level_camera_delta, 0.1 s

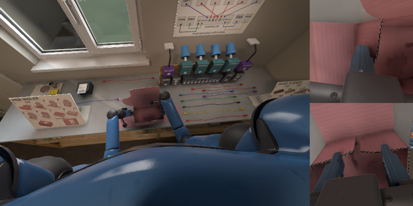R 61 795 364, 0 100 0, 14 0 -99, 63. L -200 826 354, 35 84 42, 93 -38 -3, 0. Base. Camera 887, 0 88 48, 100 0 0

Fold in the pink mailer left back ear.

R501506500500500500501 L532500505502495512500 B500500500
